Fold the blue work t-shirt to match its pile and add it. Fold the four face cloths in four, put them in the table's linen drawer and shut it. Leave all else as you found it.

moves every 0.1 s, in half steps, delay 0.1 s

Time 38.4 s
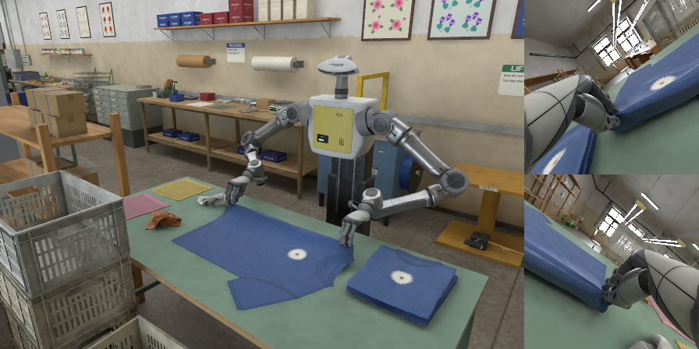C520 R460687666467587463443450435000t517540634i527554636m506554637r489551632e483641788 L575687565468587462557550565001t517461635i525445636m508443636r489448632e693641603

R516532518t504532485e520512511 L519532518t504465484
R512530516t504532485e519512510 L515532514t504465484
R509524513t504532486e515510505 L510526512t504465484
R508518509t504532486e511508504 L507518508t504465484
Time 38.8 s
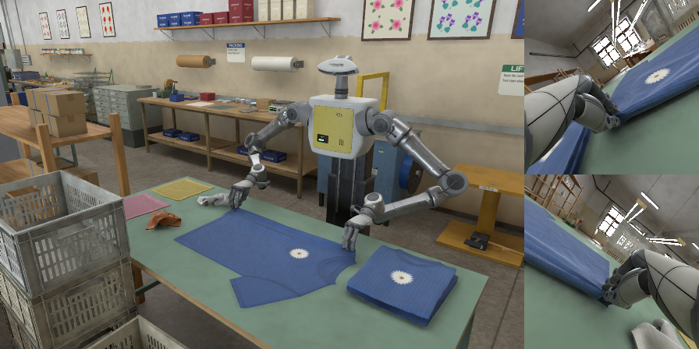C520 R463694670467587463443450435000t517540634i527554636m506554637r489551632e487643790 L579694569468587462557550565001t517461635i525445636m508443636r489448632e695643608

R504512505t504532486e506506500 L504510505t504465484
Rt504532485e502502499 L503504503t504465484
Rt504532485 Lt504465484
Rt504532485 Lt504465484
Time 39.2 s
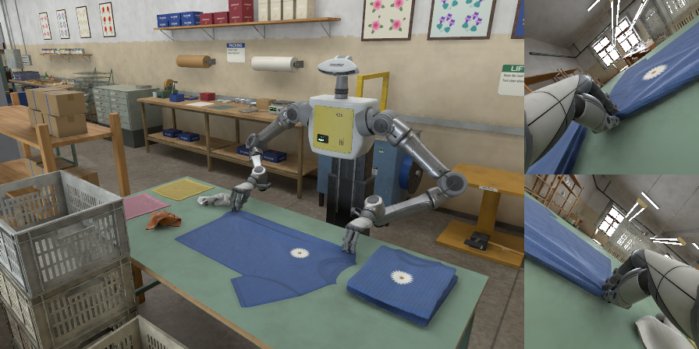C520 R464697671467587463443450435000t517540634i527554636m506554637r489551632e489645791 L579697570468587462557550565001t517461635i525445636m508443636r489448632e695645610

R501500502t504532485 Lt504465484
Rt504532485 Lt504465484
Rt503526489i495486494m500492495r500504500 Lt503471488i497514494m498507496r500497500
R503498503t500506496i499506501m501510500r499518502 L503498503t500492496i500493501m499493499r499485502
R507496505498500501500t497485500i499523501m500526501r500526501 L504496507500500503500t497514499i500481501m499479500r500475500
R508494506t496475501i499526499m499525499r500528500 L504494510t496523499i500477500m500476499r500474499
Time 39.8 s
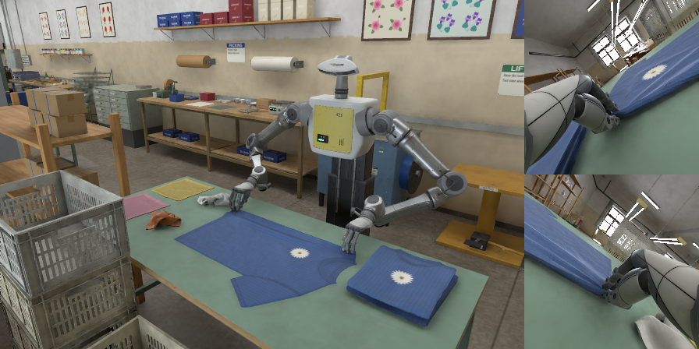C520 R464697671467587463443450435001t517542633i527559637m507560637r488563633e489645791 L579697570468587462557550565003t517458634i525440637m507438636r488439633e695645610

R509492508t496476501i498521498m499518498r500515498 L505492512t496525500i499482499m500481499
R509490508t498489500i499511499r500507499 L506490510t498512500i500488499m500492500r500491499
R509492508502500499500t499493500i499504500r500502499 L508492509502500499500t499508500i500494499m500498500
R508492509t499495500i500501500 L508492509
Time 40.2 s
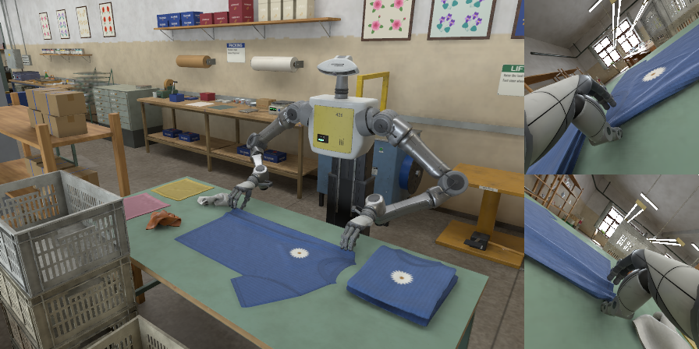C520 R466696672467586462443449435047t514520634i525583635m506583635r489583632e490644792 L580695572467586462557550565047t514480633i525419636m507416635r489417631e697644611

R508490509503500497500t500498500 L508490509503500497500t500502500
R508488509503500497500t500501500 L508490509t500499500e505484488
R507490508503500497500 L505492506503500497500t500498500e502486487
R504494505 L504492505
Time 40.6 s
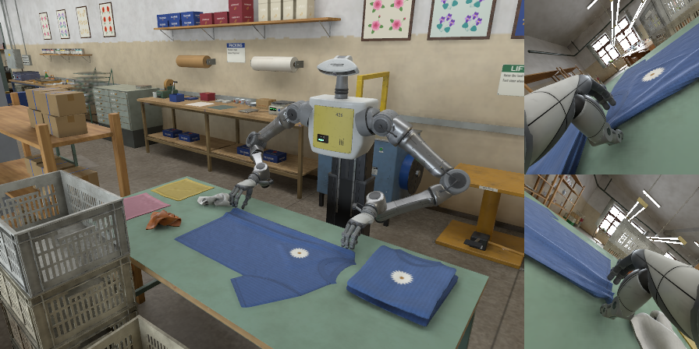C520 R467694674468588464442452434051t513517634i525584635m506583635r489584631e489642794 L582694574468588464558548566051t513484634i525416635m507416635r489416631e698642610

R503490503503500497500t500501500 L504488505503500497500
R504480505505500496500 L504480505505500496500
R504466505509500492500e464464495 L503466503509500492500
R503454503515500487500 L501454502515500487500
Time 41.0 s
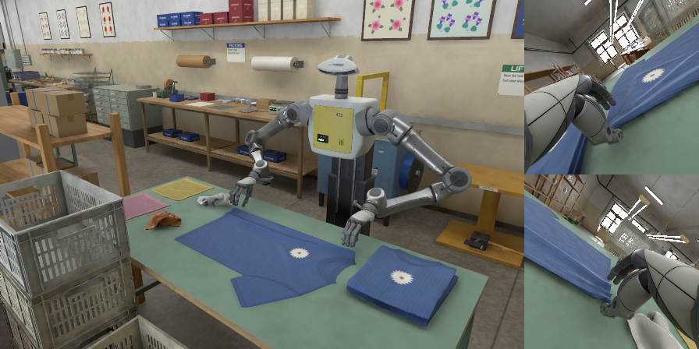C520 R468691675470589466441455433050t513518634i525584635m506583635r489584631e487640794 L582691575470589467559545568050t513483634i525416635m507416635r489416631e698640608

R496448495520500483500 L496448495520500483500
R488448486520500483500 L488448486520500483500
R479452476520500483500 L479452476520500483500
R471456467520500483500 L470456465520500483500e451446426
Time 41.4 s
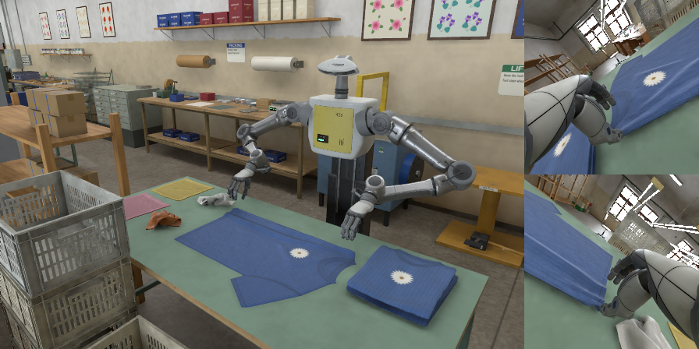C520 R467682673481596478437471428050t513518634i525584635m506583635r489584631e476630790 L581681573480596479563529572050t513483634i525416635m507416635r489416631e696630597

R470464465517500486500 L470464465515500484500
R475474471512500490500 L475474471511500488500
R486484483508500493500 L486484483508500493500
hold
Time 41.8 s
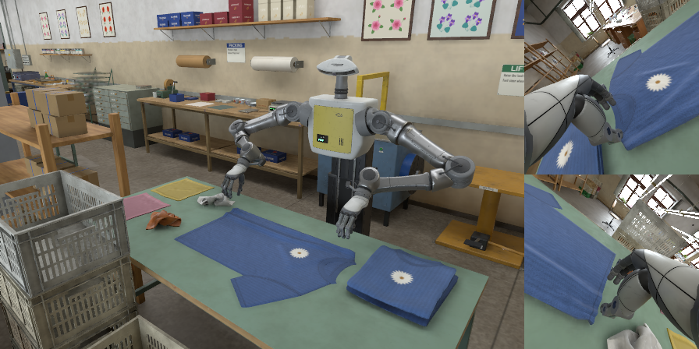C520 R461676667490599489435485426050t513518634i525584635m506583635r489584631e466622780 L576676567490599489565515574050t513483634i525416635m507416635r489416631e687622585

hold
hold
hold
hold
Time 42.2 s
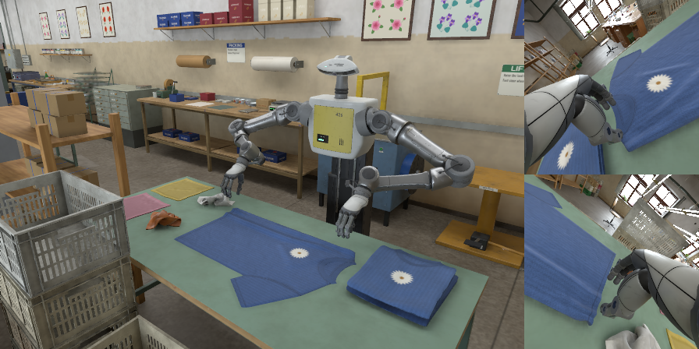C520 R461675667491599489435486426050t513518634i525584635m506583635r489584631e464621778 L576675567491599490565514575050t513483634i525416635m507416635r489416631e686620584

R500500500
R500500500 L500500500
hold
hold
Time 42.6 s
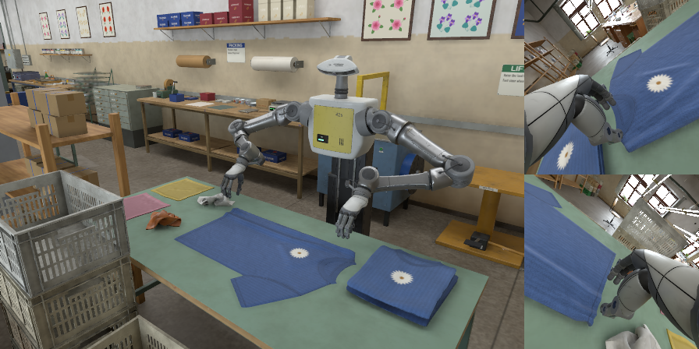C520 R461675667491599489435486426050t513518634i525584635m506583635r489584631e464621778 L575675566491599490565514575050t513483634i525416635m507416635r489416631e686621584

hold
R496498495 L496500498
R492498488 L489500491
R481500475502500499500 L478498477502500499500
R470500462503500497500 L467498465503500497500
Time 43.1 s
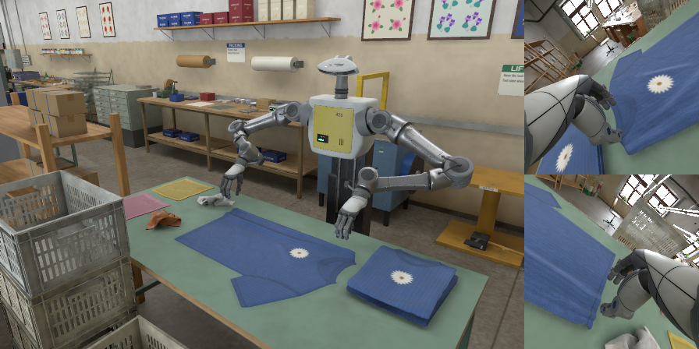C520 R460675665491599489435486426050t513518634i525584635m506583635r489584631e464621777 L574675565491599490565514575050t513483634i525416635m507416635r489416631e684621583

R457500450505500496500e474498446 L454500453505500496500
R449500441505500496500e473498436 L446502444505500496500
R445500437505500496500e475500432 L440502440505502496500
R447502435505500496500 L442502439503500497500
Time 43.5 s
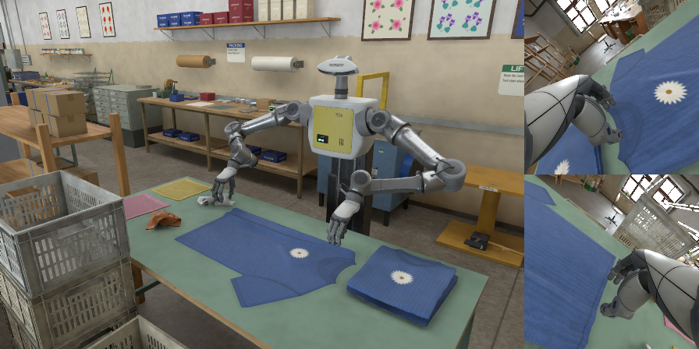C520 R452676656493599492434490425050t513518634i525584635m506583635r489584631e460622767 L565676556493600493565510575050t513483634i525416635m507416635r489416631e675623578

R448504437503500497500 L445504442503500497500e434502473
R448504437503500497500 L445506442503500497500
R448508437 L445508439
R445512437502500499500 L443514438502500499500
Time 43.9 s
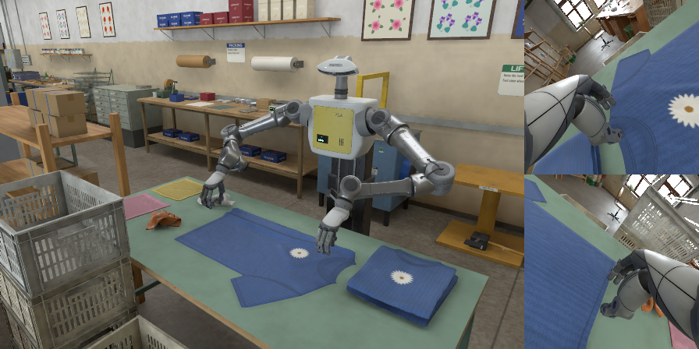C520 R441677642497600496434495425050t513518634i525584635m506583635r489584631e456623753 L553677544496600496566505575050t513483634i525416635m507416635r489416631e662623572

R445524437502500499500 L443524438500500497500
R446532438 L443532441500500497500
R454542447500500500500e506518431 L453540448
R463546458e509518440 L462544459
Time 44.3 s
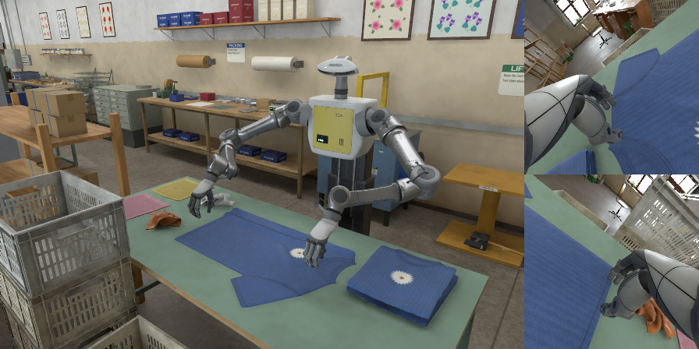C520 R428683628499600498434497425050t513518634i525584635m506583635r489584631e455625738 L540683529499600498566502575050t513483634i525416635m507416635r489416631e647625570

R478548474 L478548474
R488546486 L488548486
R496536495 L498538494
R500524500 L500524500
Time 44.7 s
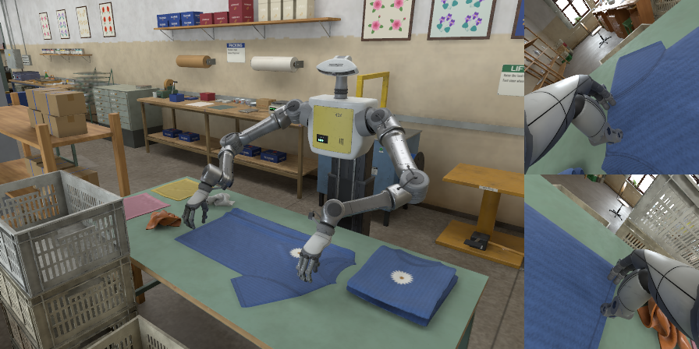C520 R423693622499600498434498425050t513518634i525584635m506583635r489584631e457629730 L535693524499600498566502575050t513483634i525416635m507416635r489416631e638630571

R500510503 L501510502
L501502502
R501498502
hold
hold
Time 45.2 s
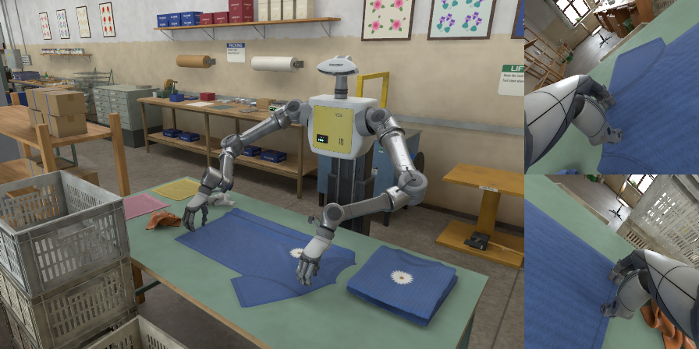C520 R423695622498600498434497425050t513518634i525584635m506583635r489584631e458631729 L535696524498600498566503575050t513483634i525416635m507416635r489416631e637632572

hold
L501496502
R503496503 L503496503
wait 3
R501502502 L501502502
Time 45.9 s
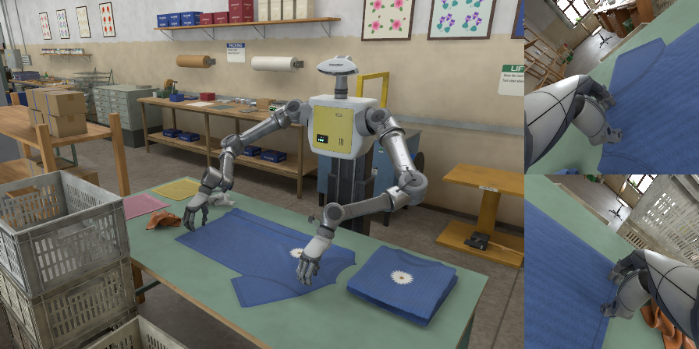C520 R423695622498600498434497425050t513518634i525584635m506583635r489584631e458631729 L535695524498600497566503575050t513483634i525416635m507416635r489416631e637632572

R501510502 L501510502
R501514502 L501516502
R503514500 L501516502
R503510500 L501514502
